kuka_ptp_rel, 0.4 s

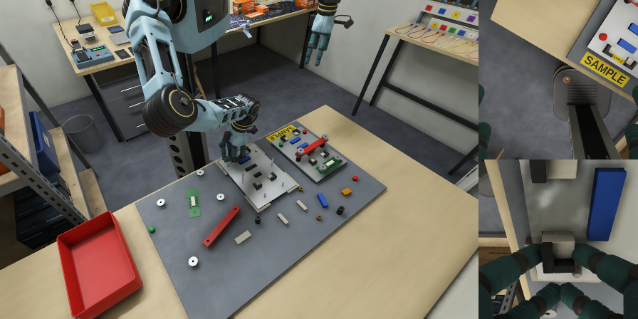R joints 50 46 -102 113 54 -84 108, 257 -204 51, -20 -26 -95, 86 -51 -4, 18, tips 18 -17 130, 19 18 130, -19 7 130, -19 -4 129. L joints 96 52 -97 113 -87 87 -29, 436 183 315, 0 0 -100, 0 -100 0, 112, tips 19 66 131, 19 -66 131, -19 -66 131, -19 66 131. Torso joints 867. Base. Camera 550 -733 716, -29 60 -75, 91 42 -1

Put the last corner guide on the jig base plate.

R: PTP_REL {A1 -0.90, A2 1.47, A3 -0.78, A4 2.28, A5 -4.45, A6 1.60, A7 2.32}
R: GRIP(3.4)
L: PTP_REL {A1 -0.02, A2 -0.02, A3 -0.01, A4 -0.09, A5 0.00, A6 -0.01, A7 -0.07}
